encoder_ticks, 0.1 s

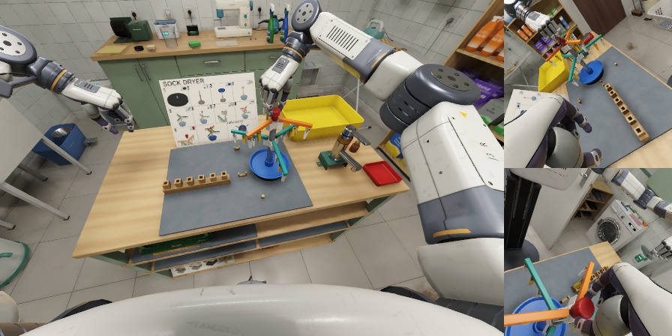R joints 97 19 -84 52 128 -102 -88, 593 -93 298, 0 0 -100, -62 78 0, 13, tips 15 27 124, 15 67 125, 6 43 72, -10 41 64, -21 39 58. L joints 86 65 -69 80 119 -90 -61, 537 364 282, 0 0 -100, -17 99 0, 14, tips 15 -26 124, 15 -67 125, 6 -43 74, -10 -41 66, -21 -39 60. Torso joints 709. Camera 126 -3 594, 63 -2 -78, -4 -100 0
3155,2268,1091,2636,3505,887,1044,13,15,27,124,15,67,125,6,43,72,-10,41,64,-21,39,58,3028,2785,1262,2958,3396,1024,1351,14,15,-26,124,15,-67,125,6,-43,74,-10,-41,66,-21,-39,60,709

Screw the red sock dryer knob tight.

3155,2276,1092,2647,3505,899,1061,0,17,44,119,17,51,120,6,43,69,-10,41,61,-20,40,56,3029,2785,1262,2959,3396,1024,1352,14,15,-26,124,15,-68,125,7,-44,75,-10,-41,66,-21,-39,59,709
